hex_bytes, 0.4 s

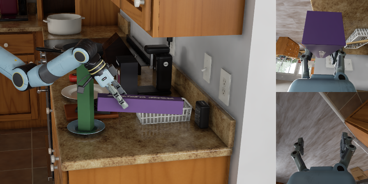R -526 874 1170, 0 100 0, 53 0 85, 104. L -39 579 1507, 58 81 4, -12 4 99, 48. Camera 1676, 1 34 94, 100 -2 0

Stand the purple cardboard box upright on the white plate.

8008008008008008000005549FF4D79E482B9C4A0C
